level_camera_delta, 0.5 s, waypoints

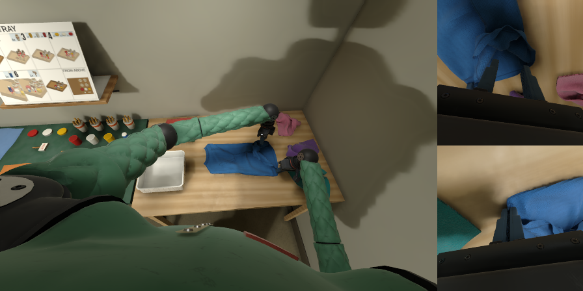R 335 877 403, -34 93 12, -94 -34 -8, 2. L 256 796 563, 8 100 -5, 54 0 84, 39. Base. Camera 1678, 0 84 55, 100 0 0

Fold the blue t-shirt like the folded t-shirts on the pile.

R500500500500500500498 L492508512501475504500 B500500500
